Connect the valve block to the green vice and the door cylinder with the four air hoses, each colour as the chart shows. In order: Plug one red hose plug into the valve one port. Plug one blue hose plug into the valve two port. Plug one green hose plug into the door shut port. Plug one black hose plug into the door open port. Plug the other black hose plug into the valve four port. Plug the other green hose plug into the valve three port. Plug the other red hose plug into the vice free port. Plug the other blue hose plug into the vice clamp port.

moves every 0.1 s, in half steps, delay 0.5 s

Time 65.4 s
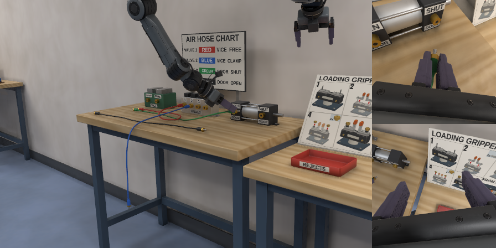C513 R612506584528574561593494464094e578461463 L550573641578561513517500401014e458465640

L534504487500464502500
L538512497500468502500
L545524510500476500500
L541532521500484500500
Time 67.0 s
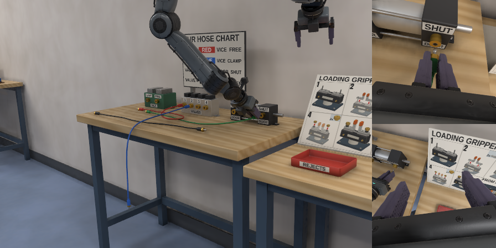C513 R612506584528574561593494464094e578461463 L572580640557561555570500429014e481484613

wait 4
L507498507
L513496514
L516496517
L515498515
L521496523
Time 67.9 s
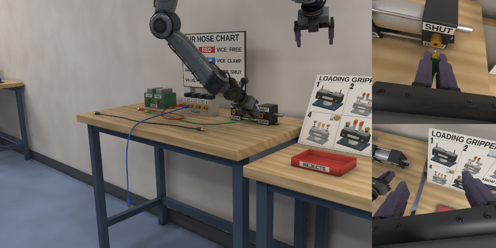C513 R612506584528574561593494464094e578461463 L572580640556561556571500429014e482484613

L528490531
L533488534
L536486540
L526490530
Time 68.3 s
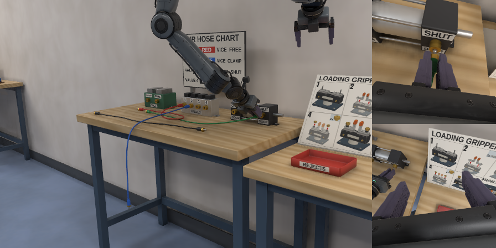C513 R612505584528574561593494464094e578461463 L574579642556561556570500429014e483484614

L508492511
L500496500
L495498495
L495498493
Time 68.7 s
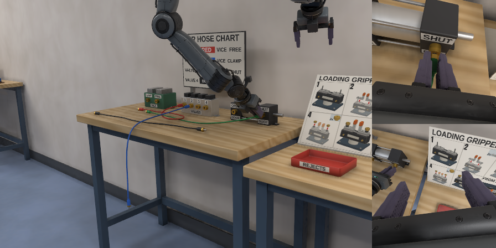C513 R612506583528575561593494464094e578461463 L576579644555564554570500429014e484484616

hold
hold
hold
L495500493500500500520
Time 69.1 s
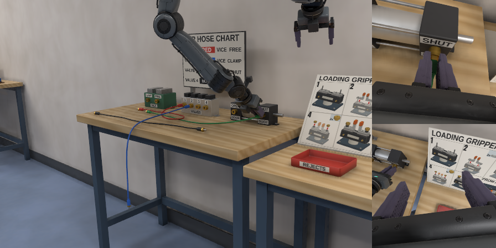C513 R612506584528574561593494464094e578461463 L577580645556562555570500429014e485484616

hold
hold
hold
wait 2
L495488497
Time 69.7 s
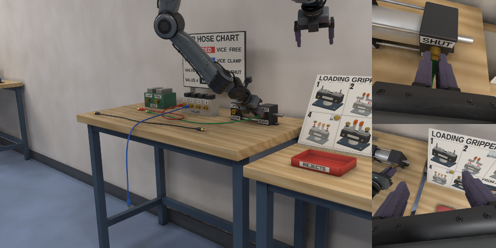C513 R613505584528574561593494464094e578461463 L577580645556561556571500429014e485484615

L488468490
L473454487500506500500
L457448488500516500500
L443458490500526500500
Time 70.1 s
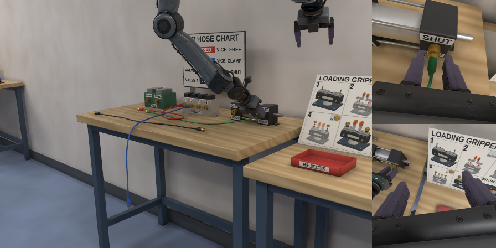C513 R612506584528574561593494464094e578461463 L576579644556561556571500429034e485484615

L436478496500532500500
L433490499500536498500
L433494501500538498500
L431496501500536500500
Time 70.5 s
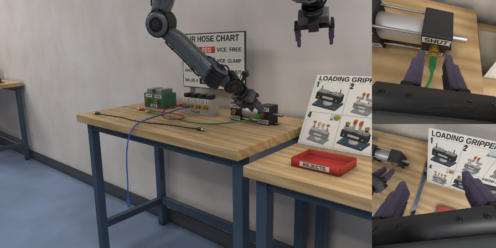C513 R613505584528574561593494464094e578461463 L572572641558561554568500427034e478482617

L433498499500536500500
L431502499500538498500
L431504499500538498500
L429506499500536500500
